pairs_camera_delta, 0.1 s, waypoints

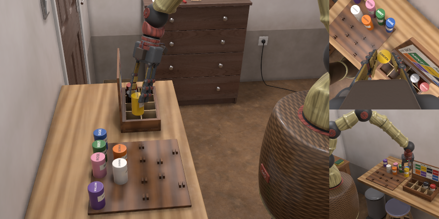R -93 -54 1257, -24 94 26, -77 -35 53, 44. Base. Camera 809, 0 -84 -54

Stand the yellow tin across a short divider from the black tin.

position x=-19 y=-33 z=+72 rotation rx=+0.3 ry=-0.9 rz=-1.1 grip=-2 | base forward=+0 left=-1 turn_left=+0.0
